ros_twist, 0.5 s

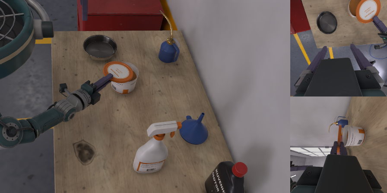R 458 -28 136, 72 68 -14, -10 -9 -99, 8. L 381 170 295, 0 0 -100, 0 -100 0, 80. Camera 307 -770 991, 24 59 -77, 97 -20 16

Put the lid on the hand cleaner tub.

right_twist: {linear: {x: 0.053, y: 0.046, z: -0.001}, angular: {x: -0.03, y: 0.02, z: 0.11}}
right_gripper: {position: 0.000}
left_twist: {linear: {x: 0.000, y: 0.000, z: 0.000}, angular: {x: 0.00, y: 0.00, z: 0.00}}
left_gripper: {position: 0.080}
